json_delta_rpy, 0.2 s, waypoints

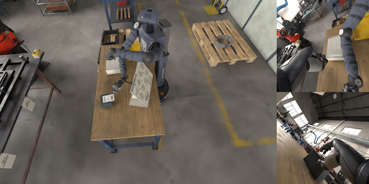R 580 292 80, 75 46 -47, 24 48 84, 28, tips 15 26 124, 23 69 125, 6 69 125, -10 40 66, -21 39 60. L 480 75 302, 0 0 -100, -21 98 0, 0, tips 34 -65 102, 20 -42 64, 5 -40 64, -10 -37 59, -22 -38 54. Base. Camera 591 1082 1280, -17 -50 -85, -92 40 -6

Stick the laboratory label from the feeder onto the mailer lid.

{"right": {"position": {"x": 15.0, "y": 7.1, "z": -1.7}, "grip": 0.23, "thumb": {"thumb_x": 0.6, "thumb_y": 7.5, "thumb_z": -1.1}, "index": {"index_x": 0.0, "index_y": -2.0, "index_z": -0.5}, "middle": {"middle_x": 0.0, "middle_y": -2.9, "middle_z": -1.0}, "ring": {"ring_x": 0.0, "ring_y": 0.0, "ring_z": -1.5}, "little": {"little_x": 0.2, "little_y": 0.0, "little_z": -1.0}}, "left": {"position": {"x": 0.2, "y": 0.2, "z": -0.2}, "thumb": {"thumb_x": -0.4, "thumb_y": -0.3, "thumb_z": -0.4}, "index": {"index_x": 0.0, "index_y": 0.2, "index_z": 0.1}, "middle": {"middle_x": 0.0, "middle_y": 0.0, "middle_z": -0.1}, "ring": {"ring_x": -0.1, "ring_y": 0.0, "ring_z": -0.1}, "little": {"little_x": 0.3, "little_y": 0.6, "little_z": 0.7}}}
